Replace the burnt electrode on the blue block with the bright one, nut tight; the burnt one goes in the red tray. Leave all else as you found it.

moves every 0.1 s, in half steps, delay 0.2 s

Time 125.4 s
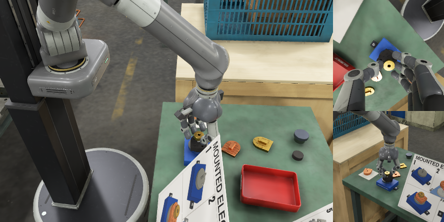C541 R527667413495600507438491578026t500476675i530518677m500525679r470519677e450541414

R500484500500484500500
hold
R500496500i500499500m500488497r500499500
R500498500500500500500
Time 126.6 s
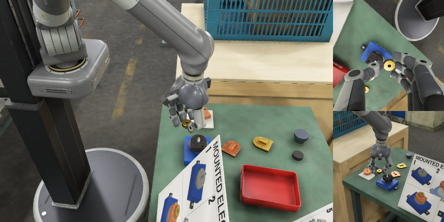C541 R513663424497600507461492592026t500476675i530517677m500526679r470518677e440530423

R476566519502554501500e526512495
R493570504501540502500i500499500m500487496e536524480
R500560500500520500500e535526478
R500544500
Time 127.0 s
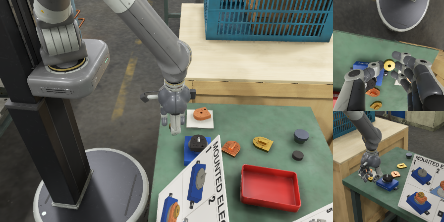C541 R506677429500600509500491600026t500476675i530517677m500526679r470518677e444531424

R498530501
R500520500500498500500
R500514500
R500510500
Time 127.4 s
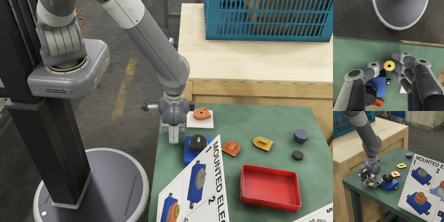C541 R506685429500600509502491600026t500476675i530516677m500526679r470518677e449535421

hold
hold
Rt500504499m500492498
Rt500501500m500499500
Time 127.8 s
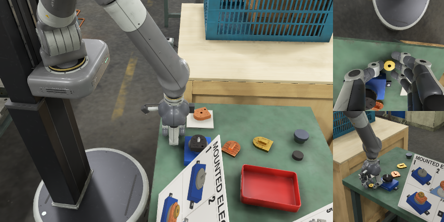C541 R506686429500600509502491600026t500477675i530516677m500526679r470518677e450536420

Rt500499500i500501500m500501500r500501500
Rt500497500i500503500m500502500r500503500
Rt500496500i500505500m500503499r500505500
Rt500492500i500510500m500505499r500508500
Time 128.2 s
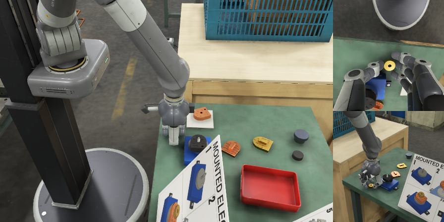C541 R506686429500600509502491600029t500476675i530517677m500528680r470519677e450536420

Rt500488501i500512501m500506499r500510501
Rt500487501m500503499r500508501
Rt500488501i500506501m500500499
Rt500490501r500503501
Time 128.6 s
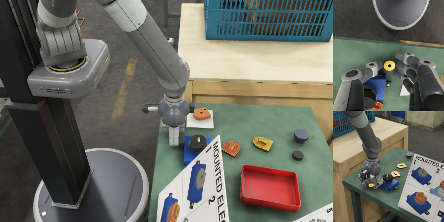C541 R506686429500600509502491600041t500469675i530528678m500533678r470528677e450536420

Rm500499500
Ri500501500
hold
Rt500496502
Rt500497502
R499498498t500487501i500509500m500509500r500510500
R499482498t500477500i500517500m500517500r500517500
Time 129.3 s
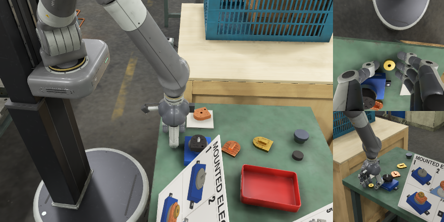C541 R507686429500600509502491600045t500463675i530531678m500532678r470531678e450536421

R500464500502510499500t500476499r500516500
R498454501499532498500t500492500
R498456501499558498500t500503500
R500460500501582498500t500507500m500501500
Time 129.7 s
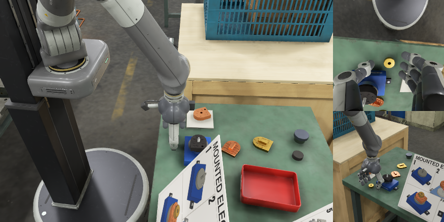C541 R506680429501600509509491599080t500443676i530546678m500547678r470546678e445531425

R500464500503594495500
R500464500505598495500
R503464495507600494500
R509466489509600494500
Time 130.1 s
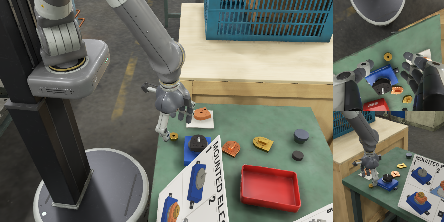C541 R507671429509599506566489574077t500448676i530548678m500548678r470548678e440523437

R515470486511600493500
R521478480511598493500
R528484474513598494500
R531490471516598491500
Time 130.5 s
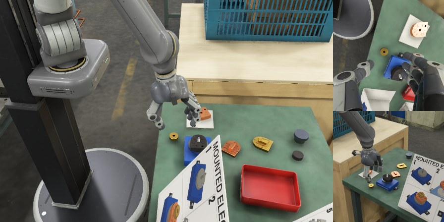C541 R509664427518598502598482504076t500449676i530548678m500548678r470548678e438520446

R531494469516596491500
R528496472518596491500
R530496473520598488500
R528498474522598488500
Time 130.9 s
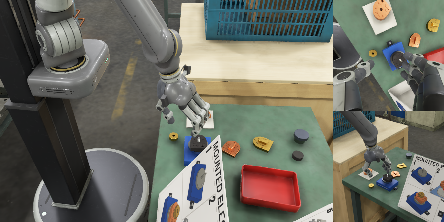C541 R516662420524597499572481434076t500449676i530548678m500548678r470548678e442520448

R525500477522590490500
R520506482518574491500
R511510489512552492500
R505506495507524496500
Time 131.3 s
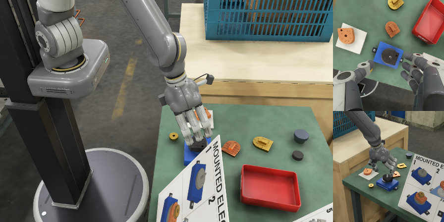C541 R522662414529596496509493401076t500449676i530548678m500548678r470548678e446521449

hold
hold
R500500500
R502510499
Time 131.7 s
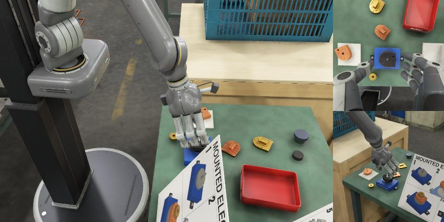C541 R523663413531595495491498400076t500449676i530548678m500548678r470548678e447522449

R508532500
R511546501
R509542502
R504532501
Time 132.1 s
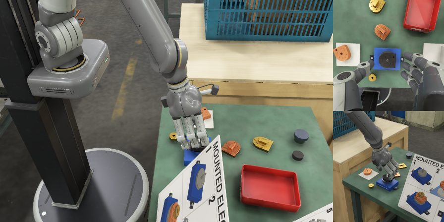C541 R524668413530595495492498400076t500449676i530548678m500548678r470548678e451524445

R500528500
R500524500
hold
hold
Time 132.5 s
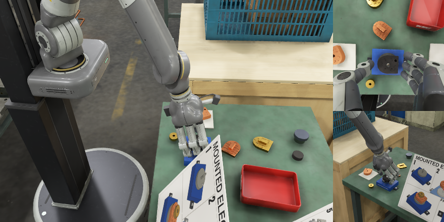C541 R525675413530595495492498400076t500449676i530548678m500548678r470548678e455528441

hold
hold
Rt500507500i500493500m500493500r500493500
R500500500t500512500i500488500m500488500r500488500
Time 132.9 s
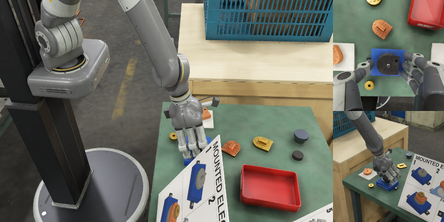C541 R525676413531595495492498400076t500449676i530548678m500548678r470548678e455528441

Rt500512500i500488500m500488500r500488500
Rt500502500i500499500m500499500r500499500
Rt500511498i500495499m500495499r500495499
Rt500523494i500490498m500489498r500489498
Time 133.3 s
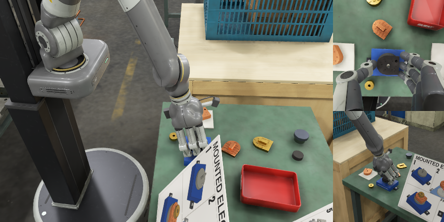C541 R525676414531595495492498400057t500458676i530538678m500538678r470538678e456528441

Rt500535488i500482496m500482496r500482496
Rt500532489i500485496r500485496
R499496498t500532489i500483496m500481496r500483496
R499488498t500530491i500484497m500482497r500484497
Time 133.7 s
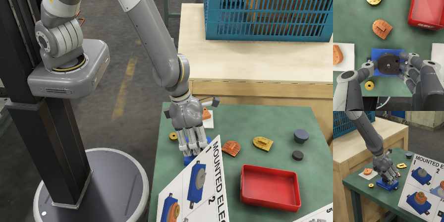C541 R525676414531595495492497400053t500461675i530536677m500537678r470536678e456528441

R499478498t500529492i500485497m500483497r500485497
R499470498t500528492i500486497m500484496
R501466498t500525493i500494499r500486497
R501464496t500522494i500499500m500484496r500487497e478484516
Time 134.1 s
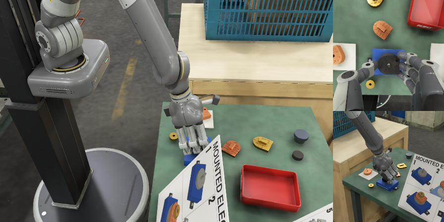C541 R525673414531595495492498400053t500462675i530529676m500538679r470537678e454526443

R499462496t500520495i500501500m500485496r500488497e476484517
R499462498t500518496i500502501m500486497r500489498e478486518
R500468500t500517496r500490498e482488517
R500480500t500515497m500487497e490494509
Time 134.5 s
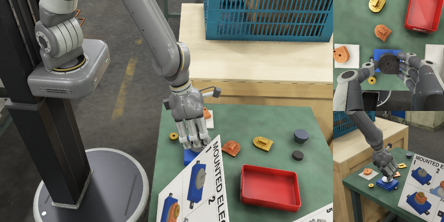C541 R525665413531595495492498400053t500462675i530530677m500539679r470536678e449523447

R500492500t500514497r500491498
Rt500513497i500502500
Rr500492498
R507490496496494501500t500512498m500488497
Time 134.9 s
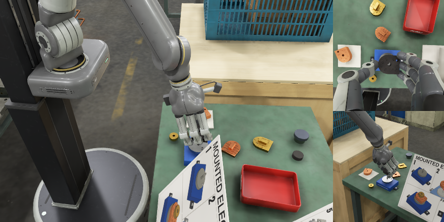C541 R525663413531595495492498400054t500462675i530530677m500539679r470536678e448522448

R526472481490478503500i500502501
R550462462483460507500
R576470444474444509500t500514497i500500501m500488497
R594484433469436508500
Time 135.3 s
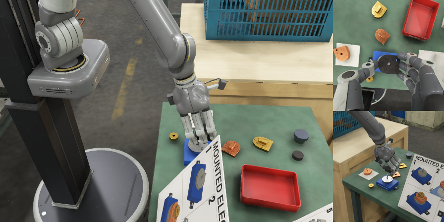C541 R531658409529595493509490401054t500461676i530532677m500538679r470536678e450523448

R598492428473436507500
R597496428482438509500
R589500430489442511500t500512497m500489497r500494499
R582506436495446512500i500500499
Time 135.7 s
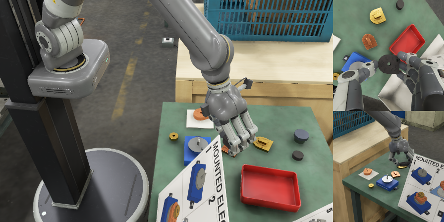C541 R553656394526596489556476421054t500461676i530532678m500538679r470536678e463533438

R567508449501454512500
R555508458506462513500
R550510462506464513500
R547530467505460509500t500514497m500488497r500493499
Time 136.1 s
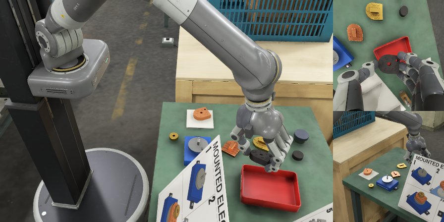C541 R568659382518598498583484446054t500461676i530532677m500538678r470536678e475551425

R538548473502458508500t500516496i500498500m500486497r500491499
R521550484501464504500
R507538496500476500500
R499518498498488501500
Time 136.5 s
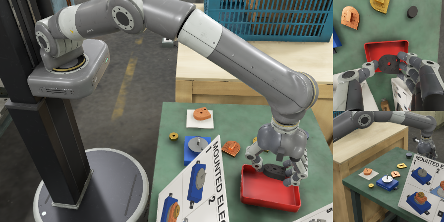C541 R576669376510599506596492473053t500462676i530532677m500538678r470536678e485571418

R500502500t500514497i500499500
hold
hold
hold
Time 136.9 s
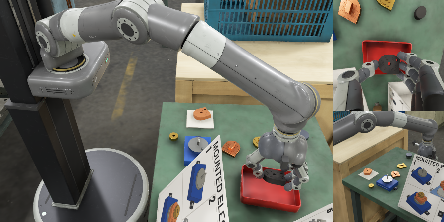C541 R576671376509599505597492479053t500462676i530531677m500538678r470536678e486573417

R500500500t500513497m500487497r500493498
R500510500i500500501
R498522501
R498532501
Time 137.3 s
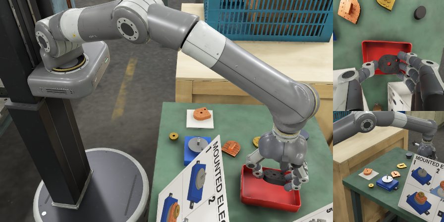C541 R576672376509599505597492479053t500462676i530531677m500538678r470536678e486574417

R498534501499500498500
R498530501
R500524500
R500520500t500512497m500488497r500493499
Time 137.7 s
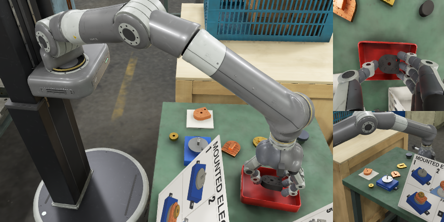C541 R575680376510599505597492479053t500462676i530531678m500538678r470536678e487576416

R500514500
R500508500
R498508501t500511498
hold
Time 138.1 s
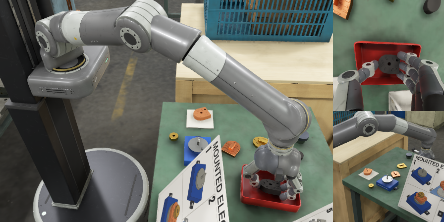C541 R575683376510599505597491478053t500462676i530532678m500539678r470536678e487578416

hold
R501508502t500506499m500494499r500497500
Rt500501500m500500501r500500501
Rt500498500i500502500m500501500r500501500
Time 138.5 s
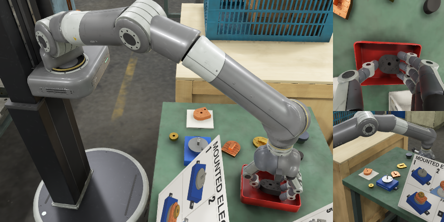C541 R575684376510599505597491478054t500462676i530532678m500539678r470536678e487578415

Rt500497500i500503500m500502500r500503500
Rt500496500i500505500m500503499r500504499
Rt500493500i500511500m500507500r500507500
Rt500492500i500510500m500505500
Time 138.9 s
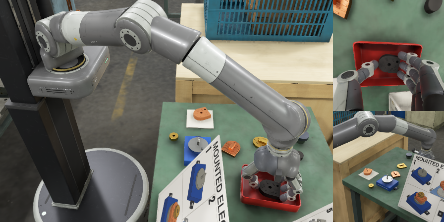C541 R575684376510599505597491478059t500459676i530534678m500541679r470539678e488579416

Rt500492500m500502500r500504500
Rt500493500
hold
Rm500499500
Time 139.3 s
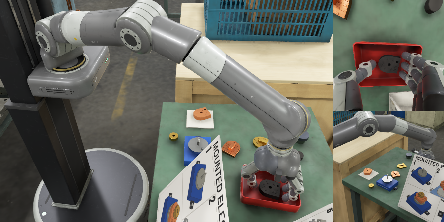C541 R575684377510599505597492479070t500452675i530544678m500546678r470544678e488579416

hold
Rt500499501
hold
Rt500500501
R500494500t500498500i500503500m500502500r500502500
R500478500t500498500
R500460500500502500500t500500499i500502500
R500448500t500502500
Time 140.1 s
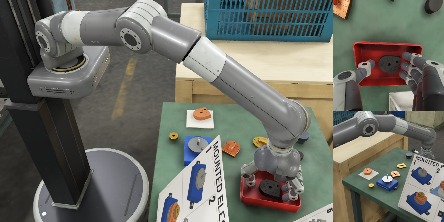C541 R575683377510599505597492479072t500450676i530545678m500545678r470545678e487578416

R499438502501508502500
R497424505501516502500e488462509
R491426519498520499500
R481444536495520495500
